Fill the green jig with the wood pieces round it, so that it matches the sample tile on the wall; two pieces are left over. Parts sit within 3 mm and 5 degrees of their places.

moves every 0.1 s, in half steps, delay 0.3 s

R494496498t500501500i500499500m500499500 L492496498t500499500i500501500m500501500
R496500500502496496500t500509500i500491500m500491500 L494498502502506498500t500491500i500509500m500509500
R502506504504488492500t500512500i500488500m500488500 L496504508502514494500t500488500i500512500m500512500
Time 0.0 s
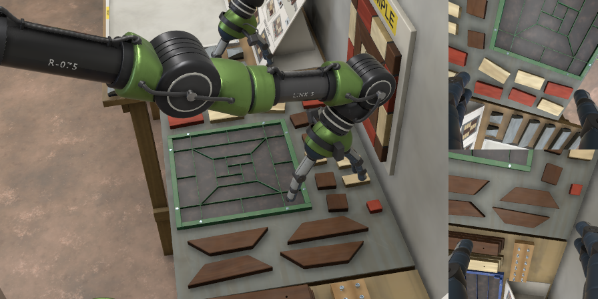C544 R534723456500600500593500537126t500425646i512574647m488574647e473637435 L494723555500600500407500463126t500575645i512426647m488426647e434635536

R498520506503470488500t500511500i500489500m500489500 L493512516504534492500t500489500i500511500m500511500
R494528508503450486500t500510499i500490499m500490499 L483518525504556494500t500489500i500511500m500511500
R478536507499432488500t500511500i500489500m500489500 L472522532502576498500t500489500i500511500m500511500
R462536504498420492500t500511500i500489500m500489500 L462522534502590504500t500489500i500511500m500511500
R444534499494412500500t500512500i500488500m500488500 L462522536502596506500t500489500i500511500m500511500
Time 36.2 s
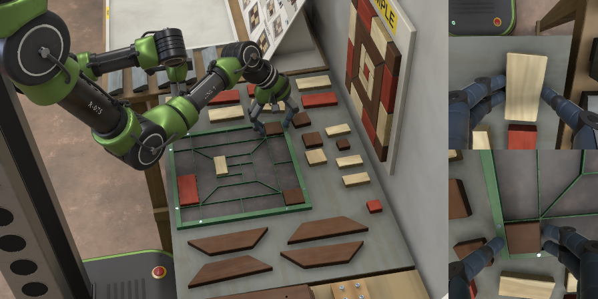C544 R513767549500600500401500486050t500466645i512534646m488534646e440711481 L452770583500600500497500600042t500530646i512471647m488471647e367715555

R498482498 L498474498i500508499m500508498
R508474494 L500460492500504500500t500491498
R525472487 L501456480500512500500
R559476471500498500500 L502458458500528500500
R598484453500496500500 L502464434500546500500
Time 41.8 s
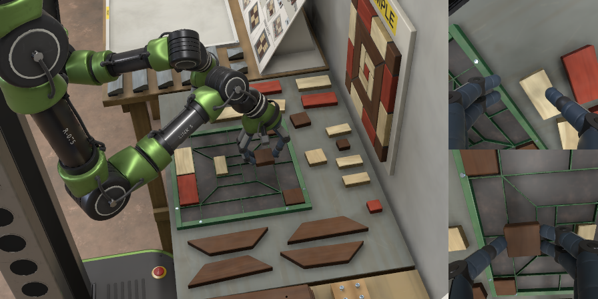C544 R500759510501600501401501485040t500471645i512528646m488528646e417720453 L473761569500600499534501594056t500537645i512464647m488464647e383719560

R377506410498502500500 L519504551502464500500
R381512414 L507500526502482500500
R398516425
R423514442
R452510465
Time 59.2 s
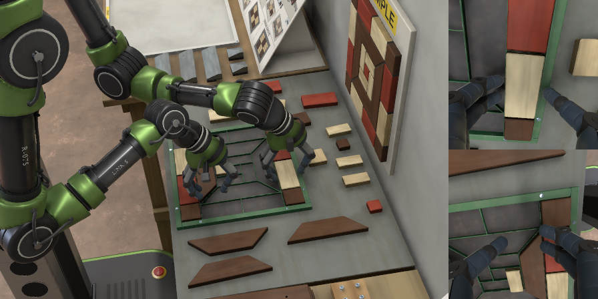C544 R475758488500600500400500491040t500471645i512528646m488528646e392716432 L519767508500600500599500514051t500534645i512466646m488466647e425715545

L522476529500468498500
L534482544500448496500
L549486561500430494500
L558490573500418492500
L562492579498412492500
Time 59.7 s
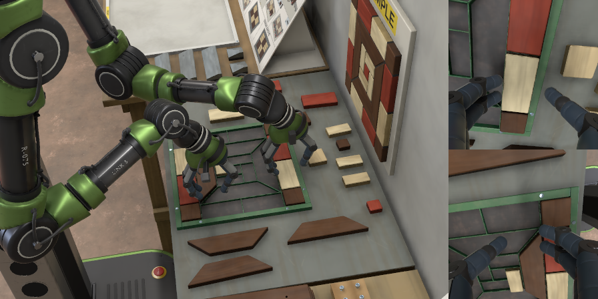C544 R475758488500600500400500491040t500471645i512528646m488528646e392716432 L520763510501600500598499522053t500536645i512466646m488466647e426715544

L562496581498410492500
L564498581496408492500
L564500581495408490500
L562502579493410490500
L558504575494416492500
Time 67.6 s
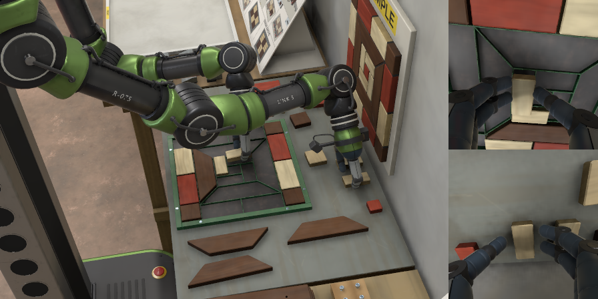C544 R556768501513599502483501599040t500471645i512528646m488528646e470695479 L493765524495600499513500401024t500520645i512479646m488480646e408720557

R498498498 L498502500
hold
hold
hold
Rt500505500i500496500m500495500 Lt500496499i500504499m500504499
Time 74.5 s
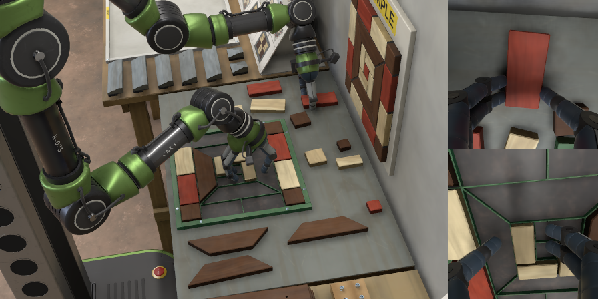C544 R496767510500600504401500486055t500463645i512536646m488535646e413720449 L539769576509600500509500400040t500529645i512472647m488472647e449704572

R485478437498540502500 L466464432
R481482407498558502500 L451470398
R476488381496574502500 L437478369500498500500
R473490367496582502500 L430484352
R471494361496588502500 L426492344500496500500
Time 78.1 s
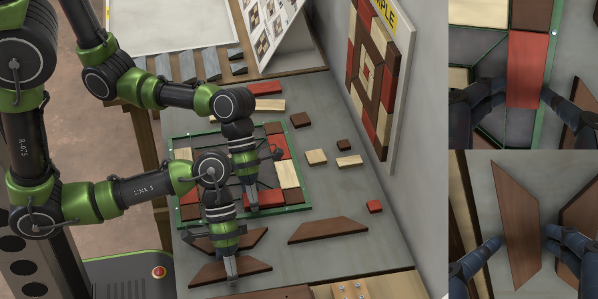C544 R483769442500600500480500598055t500463645i512536646m488535646e394718446 L497766487508600501513500401040t500529645i512472647m488472646e416718547

hold
Rm500501501 Lt500492499i500509498
hold
hold
Rm500502500 L498498502
hold
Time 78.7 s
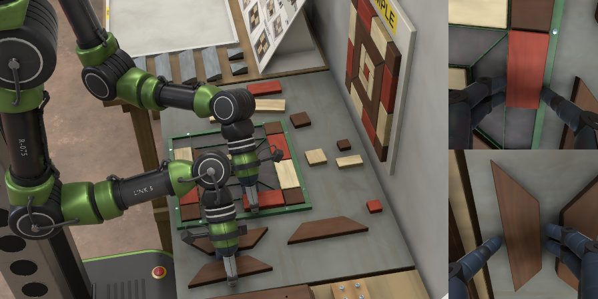C544 R483769442500600500481500598055t500463645i512536646m488535647e394718446 L497767487508600501513500401040t500529645i512472647m488472646e416718547

hold
hold
Rt500503500i500497500m500497500 Lt500492498i500506498m500505499
Rt500505500i500495500m500495500 Lt500497500i500502500m500502500
Lt500501500i500499500m500499500
Rt500505500i500495500m500495500 Lt500502500i500498500m500498500
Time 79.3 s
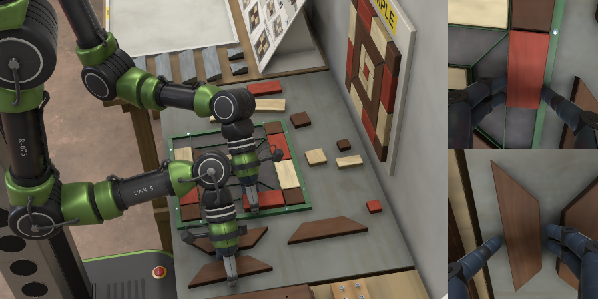C544 R483769442500600500481500598056t500463645i512536646m488536647e394718446 L497767487508600501513500401040t500530645i512473647m488472646e416718548

Rt500505500i500495500m500495500 Lt500503500i500497500m500497500
Rt500505500i500495500m500495500 Lt500504500i500496500m500496500
Rt500505500i500495500m500495500 Lt500505500i500494500m500494500
Rt500501500i500499500m500499500
Rt500505499i500496499m500496499
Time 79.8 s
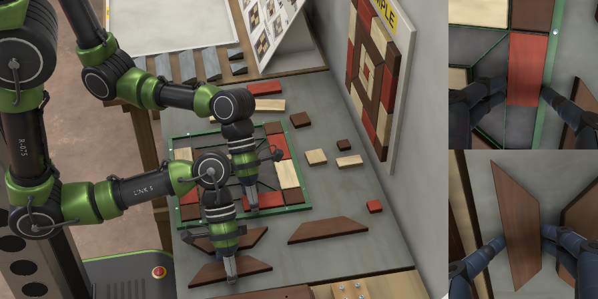C544 R483769442500600500480500598042t500470645i512529647m488530647e394718446 L497767487508600501513500401046t500533645i512469647m488469647e416718548

Rt500509497i500494498m500493498
R498496500t500510497i500492498m500492498
R498484500 L498490502
R498468502500498500500t500510498i500491498m500492498 L498480504
R503460516500492500500 L499472516
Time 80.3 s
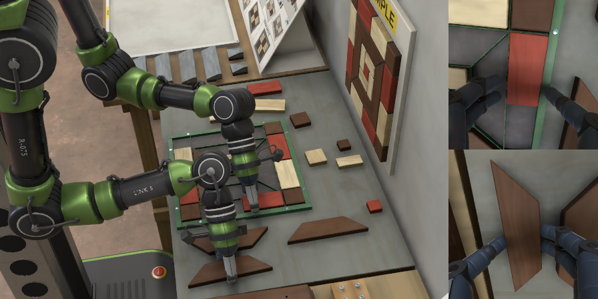C544 R483769442500600500480500598040t500471645i512529646m488529647e394718446 L497767487508600501513500401054t500537645i512465647m488465646e416718548

R508458534500482500500 L502472534
R518462567500462500500 L506478568
R527468599500444500500 L511482602500500502500
R535478626500426500500 L515486631500500504500
R542486644500418500500 L516488647
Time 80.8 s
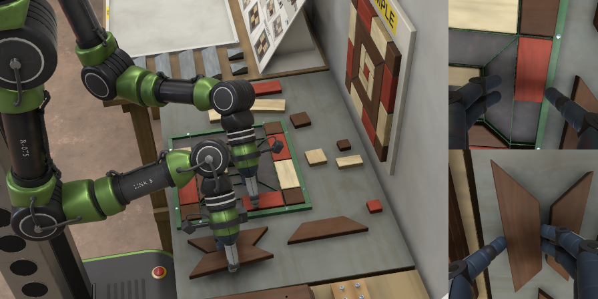C544 R485762448500600500470500595040t500471645i512528646m488528647e396719445 L498762492509600501513500401055t500537645i512465647m488465646e415718549

R544494654502412500500 L516490655500500504500
R544498658502410500500 L515490659500500504500
R544500656502410500500 L515494659
R544500656502410500500 L517496659502500504500
R542504650504412500500 L516500657502500504500
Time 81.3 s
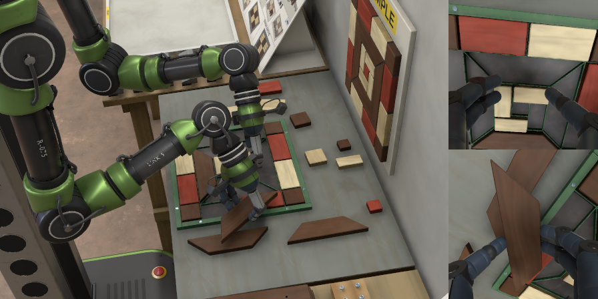C544 R494759479500600499419500559040t500471645i512528646m488528647e408720446 L502759525506600500513499401055t500537645i512465647m488465646e412719556

R540512640504418500500 L517502659502500506500
R532514612504434500500 L517506659
R522512581502452500500 L518506657500498504500
R512508545502474498500 L518508651500498504500
R505504520502488498500 L516508643502500504500
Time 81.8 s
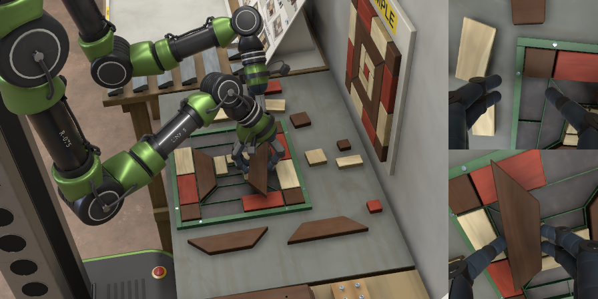C544 R504761512499600499400499498040t500471645i512528646m488528647e421720457 L505760561503600500513499401055t500537645i512465647m488465646e418718562

L512508616502500504500
L508504584
R498498496502500500500 L504502546
hold
hold
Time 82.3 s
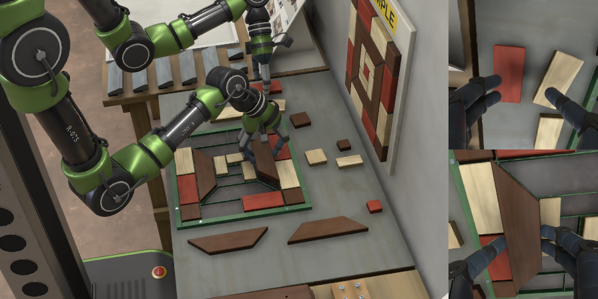C544 R505762518500600500401500486040t500471645i512528646m488528647e424719459 L509762590500600499514499401055t500537645i512465647m488465646e428714572

hold
L498498498
hold
L498498498
R500500498
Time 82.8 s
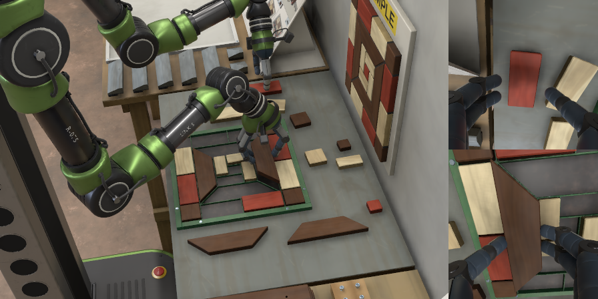C544 R505762518500600500401500486040t500471645i512528646m488528647e423719459 L509762593500600500514500401055t500537645i512465647m488465646e429714573

L498498496
hold
R498498498
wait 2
R498504498 L498514500
R498508498500502500500 L496530500
R496512498 L496540500
R498512498 L498536498
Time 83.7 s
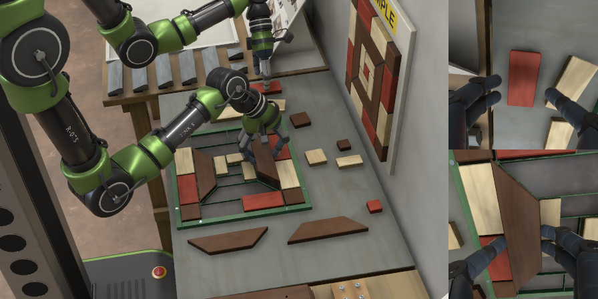C544 R505762518500600500401500486040t500471645i512528646m488528647e423719459 L509763592500600500514500401055t500537645i512465647m488465646e429714573

R498512498 L498522498
R498508498 L498510498
R498504498
hold
hold
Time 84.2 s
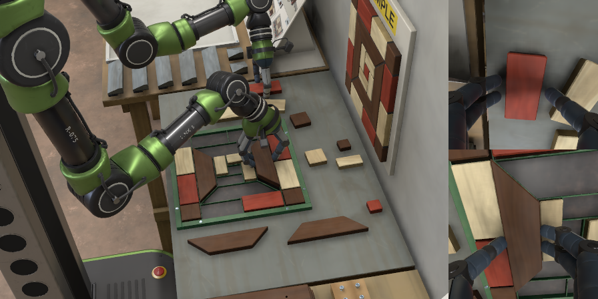C544 R505765517500600500401500487040t500471645i512528646m488528647e423719458 L509770593500600500514500401055t500537645i512465647m488465646e428714573

hold
Rt500505499i500496499m500496499 Lt500495500i500505500m500505500
Rt500501500i500499500m500500501
Rt500498500i500502500m500502500 Lt500495500i500505500m500505500
Rt500497500i500503500m500503500 Lt500495500i500505500m500505500
Rt500496500i500504500m500504500 Lt500495500i500505500m500505500
Rt500496500i500504500m500505500 Lt500495500i500506500m500505500
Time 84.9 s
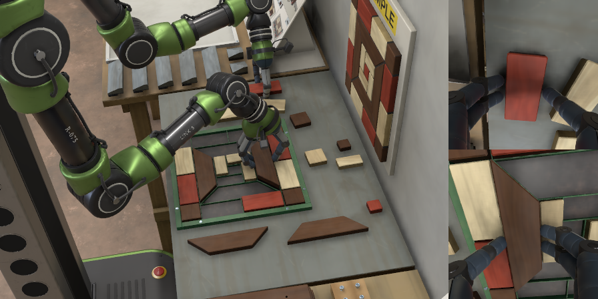C544 R505765517500600500401500487042t500470645i512529647m488529647e423719458 L509770593500600500514500401047t500533645i512468647m488468647e428714573

Lt500499500i500502500m500501500
Rt500498500m500502500 Lt500495499i500504499m500503499
Lt500491497i500507498m500506498
Rt500499500i500501500 Lt500489497i500508498m500507498
R498496498 L498488498t500489497i500508498m500508498
R498488498 L498472498i500509498
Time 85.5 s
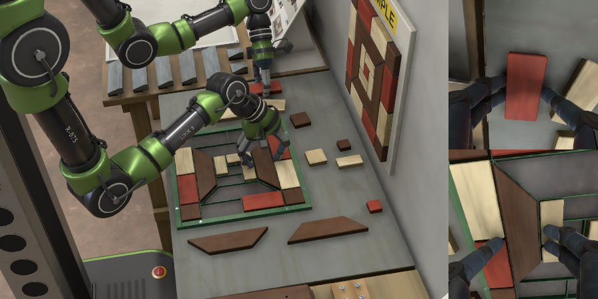C544 R505765517500600500401500487051t500465645i512534647m488534647e423719458 L509770593500600500514500401041t500530646i512472647m488471647e428714573

R504484498500504500500 L494460492
R514482499500512498500 L487456483500502500500
R532484498502528496500 L470460460
R552486497502548494500 L450464433
R570490494502566494500 L429474406
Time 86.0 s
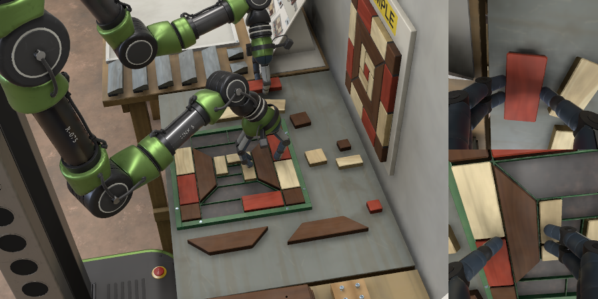C544 R506763517500600500401500489052t500465645i512534647m488534647e424719459 L508765592500600500514500401040t500529645i512472647m488471646e427714573

R582490496504578492500 L414484386
R590492495506584492500 L405494377
R592494495505586490500 L401498373
R592498495508586492500 L403502375
R592500495508584492500 L407508379
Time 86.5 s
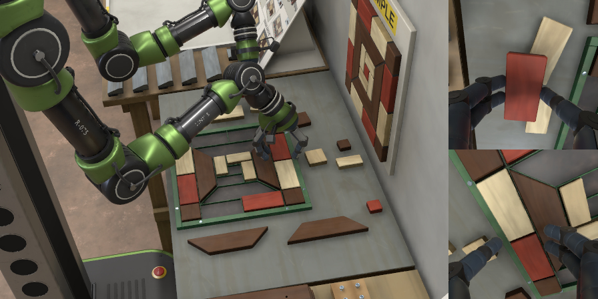C544 R520761517505600501406504533052t500465645i512534647m488534647e436715469 L495759574500600500513500401040t500529645i512472647m488471646e409719562

R588500495510580491500 L420512396
R580502496510574491500 L440516421498498500500
R570502496510566493500 L463514452
R562502497508558494500 L483508477
R550502497508546496500 L493502490
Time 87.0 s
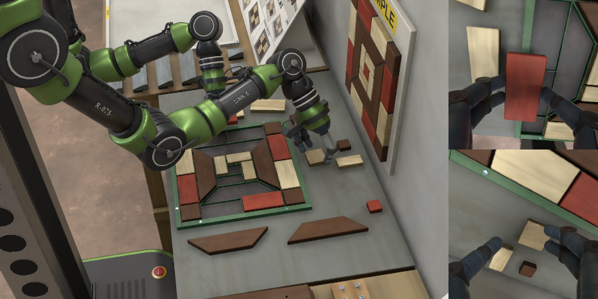C544 R539761516511599502441505581052t500465645i512534647m488534647e452706478 L476760549500600501513501401040t500529645i512472647m488471646e389720558

R536502498506534496500
R520500497504520498500
hold
hold
hold
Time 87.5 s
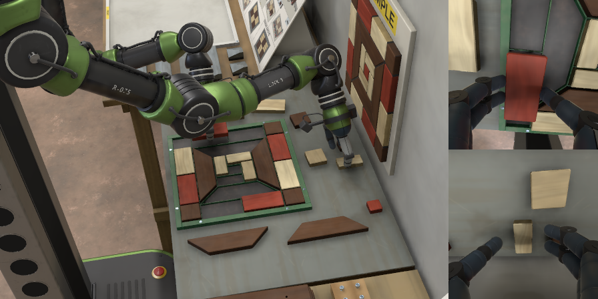C544 R553762516517599502482501598052t500465645i512534647m488534647e470692486 L472762543500600500514500401040t500529645i512472647m488471646e384719558

hold
hold
R498512502t500505500i500495500m500495500 L498506500
R498528502 L498512502
R496536502i500495500m500495500 L498518502
R496534500500502500500i500499500m500498500 L498520500
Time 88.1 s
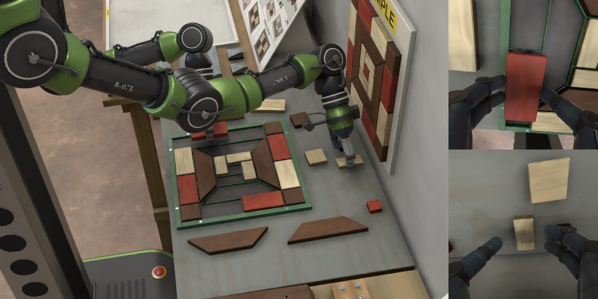C544 R554762516517599502484500599052t500465645i512534647m488534647e470691486 L472762543500600500514500401040t500529645i512472647m488471646e384719558

R498522500t500505499i500496499m500496499 L498520498
Rt500502500i500498500m500498500 L498514498
Rt500505499i500496499m500495499
R496500496t500499501i500500501m500501500 L498502498
Rm500501500
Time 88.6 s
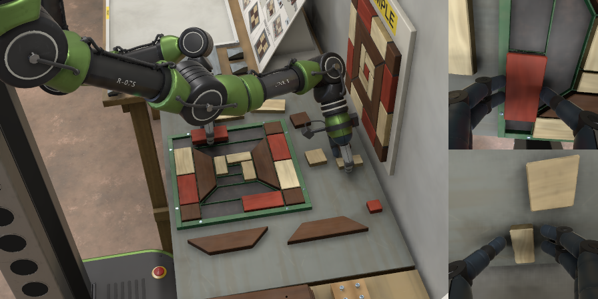C544 R554769517517599502484500599040t500471645i512529646m488528647e473687488 L471766544500600500514500401040t500529645i512472647m488471646e383719558

hold
Rt500499500
Rt500505500i500496500m500496500 Lt500493499i500507498m500506499
Ri500495500m500495500 Lt500498500i500502500m500502500
Rt500505500 Lt500501500i500499500m500499500
Rt500505500i500495500m500495500 Lt500502500i500498500m500498500
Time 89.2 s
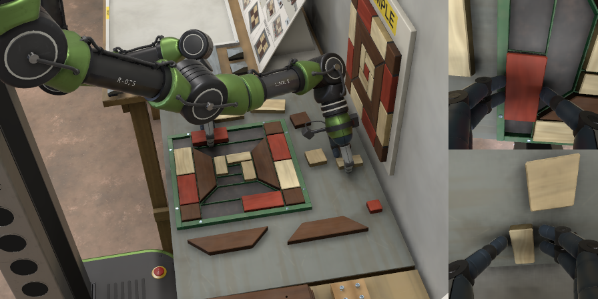C544 R554769517517599502484500599040t500471646i512528647m488528646e472688488 L471767543500600500514500401040t500529645i512472647m488471646e383719558

Rt500505500i500495500m500495500 Lt500503500i500496500m500496500
Rt500505500i500495500m500495500 L500500500t500504500i500495500m500495500
Rt500501500i500495500m500500501 Lt500506500i500492500m500493500
Rt500501500i500499500m500499500 Li500492500m500493500
Rt500505498i500497499m500496499 Lt500503500i500493500m500494500
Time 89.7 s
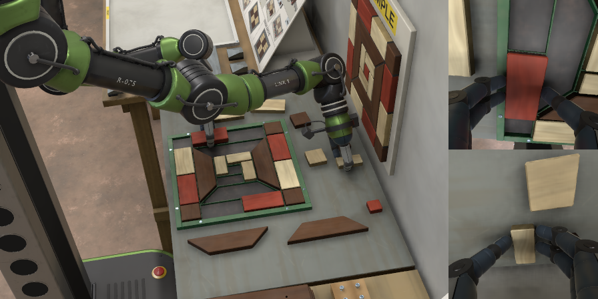C544 R554769517517599502484500599027t500479646i512523647m488522647e472688488 L471767543500600500514500401045t500532645i512470647m488469646e383719558

Rt500509497i500495499m500493498 Li500495500
R498498496t500512496i500493498m500491497 L498498498i500499500m500501500
R498484496t500510497i500492498 L498488498i500502500
R496468496m500491497 L500478502
R488458495502508500500 L507472518
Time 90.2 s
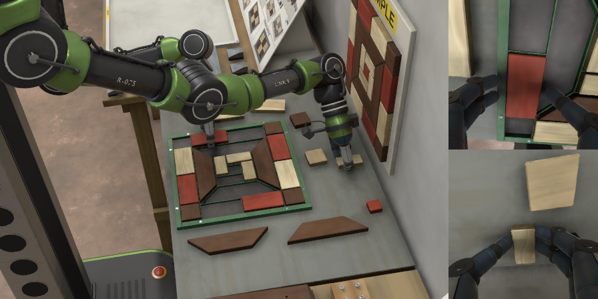C544 R554769517517599502484500599025t500480645i512522647m488521647e472688488 L472767544500600500514500401058t500537645i512461646m488461646e383719558

R475460489504520502500 L516472539m500501500
R459470484510542501500 L534480578i500501500
R451478485516560501500 L550488611
R456488494526572493500 L550496611
R470496510535578486500 L539500586
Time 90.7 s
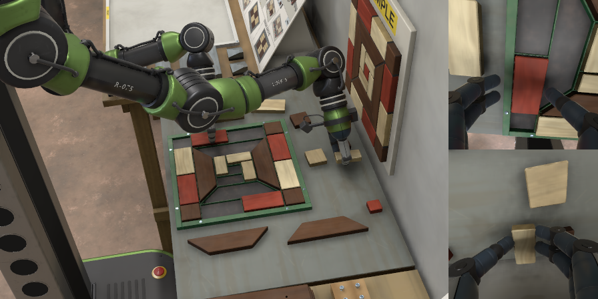C544 R552763516517599502489499599024t500481645i512522647m488521647e469692486 L473763547500600499514499401056t500537645i512463647m488463646e385719558

R481500521541580482500 L521502549
R485500527545580482500
R479498527547580487500
R469498526550582495500
R455496520546582506500
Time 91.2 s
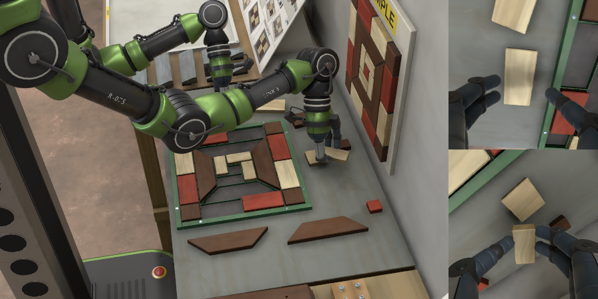C544 R545761516527595512541477588024t500481645i512522647m488521647e462700480 L482762567500600499514499401056t500537645i512464647m488464646e398720559

R443494515543582514500
R432492508539582524500
R424492502536584530500
R418492496530584536500
R413494491522582541500
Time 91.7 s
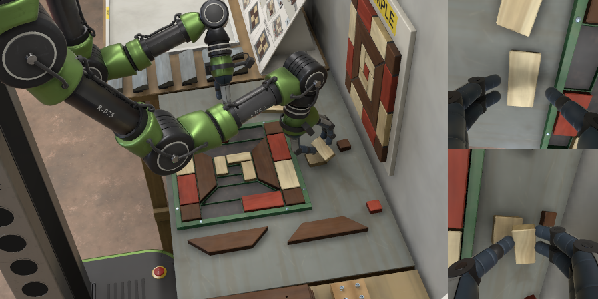C544 R537760522542588522581453534024t500481645i512522647m488521647e453708473 L482762568500600500514500401056t500537645i512464647m488464646e399720559

R409496483516582545500
R407498477509582548500
R404500469501580550500
R402502463495578550500
R402506457487578551500
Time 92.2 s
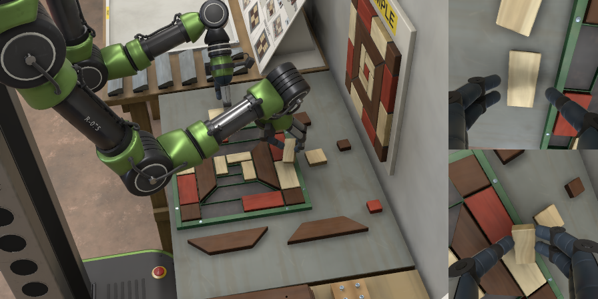C544 R517759521527595516590481460024t500481645i512522647m488521647e441715464 L482762568500600500514500401056t500537645i512464647m488464646e399720559

R405506455483578549500
R422510458482580541500
R442512465484578529500
R465512474487564517500
R481508481490546509500
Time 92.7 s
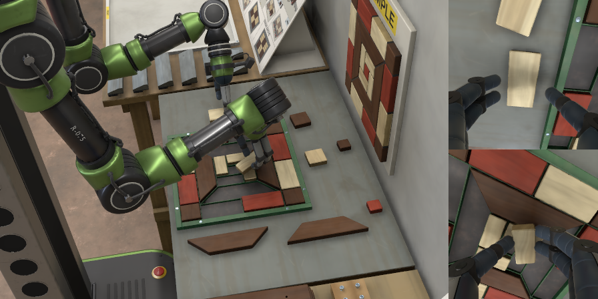C544 R494760512494600501552504415024t500481645i512522647m488521647e429718457 L482762568500600500514500401056t500537645i512464647m488464646e399720559

R491504488496526502500
R496502494498512500500
hold
L498498500
hold
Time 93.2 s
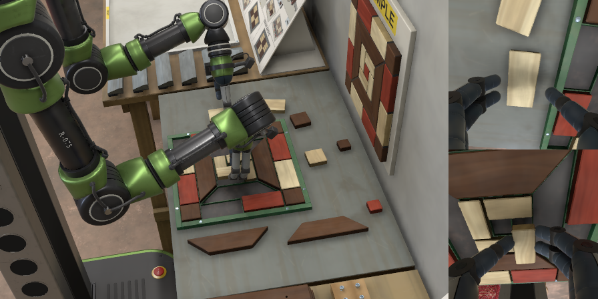C544 R488762507483599498514500401024t500481645i512522647m488521647e422720454 L482762568500600500514500401056t500537645i512464647m488464646e399720559

R498500500500498498500 L498500500
R494506502501498490500 L496514500500502500500
R490512503503498482500 L496530500
R490518501503498482500 L496540500
R494520500501500490500 L496536500
R498518500 L496524500
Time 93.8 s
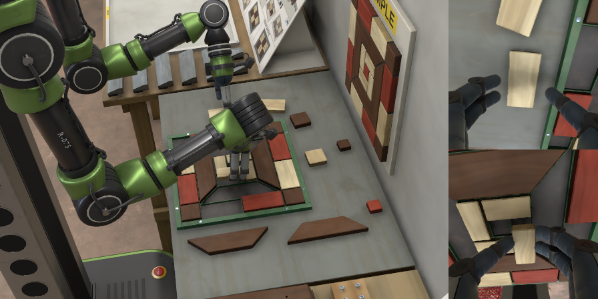C544 R488763507486599498514500401024t500481645i512522647m488521647e420720453 L482763568500600500513500401056t500537645i512464647m488464646e399720559

R500514500
hold
R498504498
hold
hold
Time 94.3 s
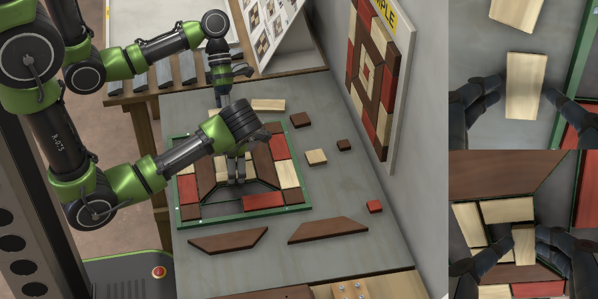C544 R487767508492600499514500401024t500480645i512522647m488521646e417720452 L482770568500600499513499401056t500537645i512464647m488464646e398720559

hold
Rt500507498i500494498m500493498 Lt500496500i500504500m500504500
Rt500502499i500498499m500498499 Lt500495500i500505500m500505500
Rt500499500i500501500m500501500 Lt500495500i500505500m500505500
Rt500498500i500502500m500502500 Lt500495500i500505500m500505500
Rt500497500i500504500m500503500 Lt500495500i500505500m500505500
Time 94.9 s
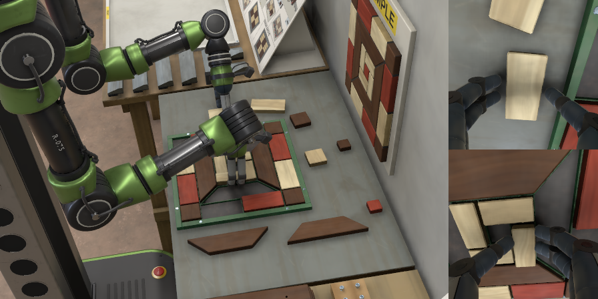C544 R487767507492600499514500401024t500480645i512522647m488521646e417720452 L482770568500600500513500401053t500535645i512465647m488465647e398720559

Rt500496500i500505500m500504500 Lt500495500i500505500m500505500
Rt500487500i500512500m500512500 Lt500499500i500505500m500505500
Rt500486500m500512500 Lt500497499i500502499m500502499
Lt500493498i500505499m500505499
Lt500489497i500506498m500506498
